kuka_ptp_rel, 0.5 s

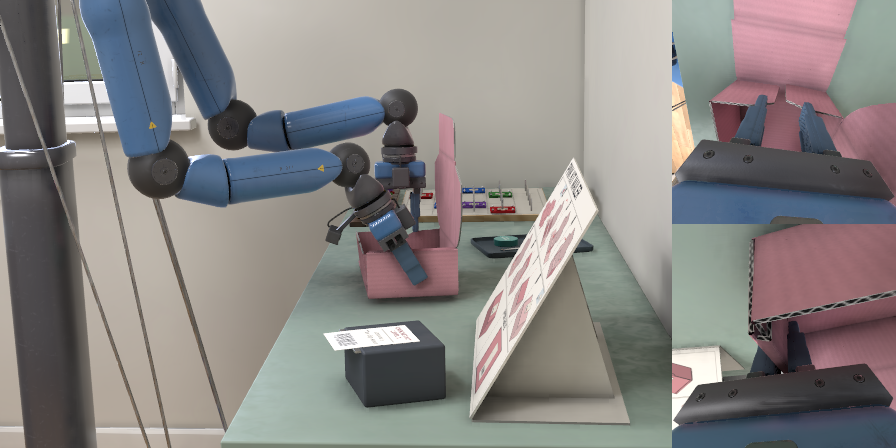R joints -21 3 90 -11 -64 21, 540 -81 49, 50 1 -87, -3 100 -1, 14. L joints -6 15 86 4 -100 -83, 526 151 87, 0 -7 -100, 100 0 0, 42. Torso joints 762. Base. Camera 435 -1919 517, -2 98 -20, 100 1 -4

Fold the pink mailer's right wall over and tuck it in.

R: PTP_REL {A1 0.18, A2 1.01, A3 -6.82, A4 -0.46, A5 5.65, A6 0.71}
R: GRIP(9.6)
L: PTP_REL {A1 0.04, A2 0.48, A3 -0.88, A4 0.02, A5 0.24, A6 -0.06}
L: GRIP(42.3)
